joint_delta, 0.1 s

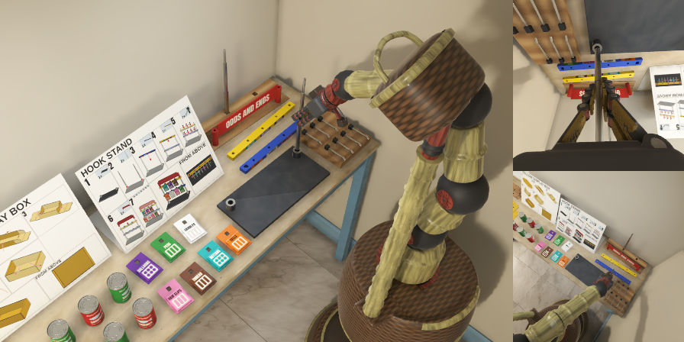R joints 1 -14 25 118 21 21 -31, 552 23 198, 52 11 -85, -21 98 0, 11. Torso joints 59. Base. Camera -422 840 1481, 52 -35 -78, -54 -84 1

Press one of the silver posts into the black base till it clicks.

R501500504500507496492489 B500500500
